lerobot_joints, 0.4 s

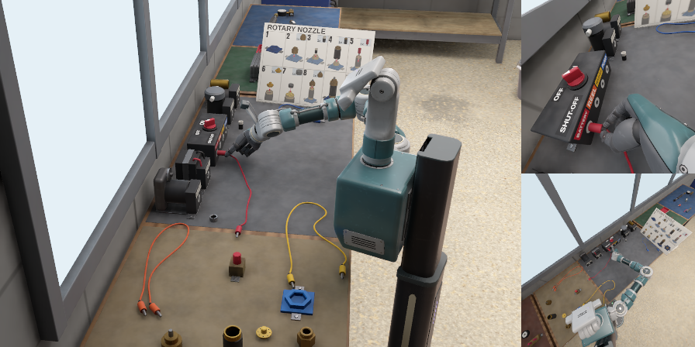R joints 90 66 -101 99 47 -54 145, 650 -327 39, 61 43 -66, 30 -90 -31, 0, tips 14 36 124, 16 53 125, 6 43 71, -10 40 63, -21 40 57. Torso joints 611. Base. Camera -314 1356 1128, 38 -77 -52, -89 -45 0
{"j1.pos": 89.7, "j2.pos": 66.2, "j3.pos": -101.4, "j4.pos": 99.3, "j5.pos": 46.8, "j6.pos": -54.2, "j7.pos": 144.9, "grip.pos": 0, "thumb_x.pos": 14.0, "thumb_y.pos": 35.9, "thumb_z.pos": 123.7, "index_x.pos": 16.4, "index_y.pos": 53.5, "index_z.pos": 125.3, "middle_x.pos": 6.3, "middle_y.pos": 43.2, "middle_z.pos": 71.0, "ring_x.pos": -10.0, "ring_y.pos": 40.0, "ring_z.pos": 62.9, "little_x.pos": -21.0, "little_y.pos": 39.8, "little_z.pos": 56.8, "t1.pos": 611.0, "forward.pos": 0.0, "left.pos": 0.0, "turn_left.pos": 0.0}

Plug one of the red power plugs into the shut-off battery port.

{"j1.pos": 89.9, "j2.pos": 63.9, "j3.pos": -100.7, "j4.pos": 97.6, "j5.pos": 47.2, "j6.pos": -54.7, "j7.pos": 144.9, "grip.pos": 0, "thumb_x.pos": 19.9, "thumb_y.pos": 72.5, "thumb_z.pos": 104.5, "index_x.pos": 24.4, "index_y.pos": 16.9, "index_z.pos": 102.2, "middle_x.pos": 6.4, "middle_y.pos": 43.3, "middle_z.pos": 66.0, "ring_x.pos": -10.0, "ring_y.pos": 40.0, "ring_z.pos": 59.4, "little_x.pos": -20.8, "little_y.pos": 39.7, "little_z.pos": 53.6, "t1.pos": 609.3, "forward.pos": -0.1, "left.pos": 0.0, "turn_left.pos": 0.0}
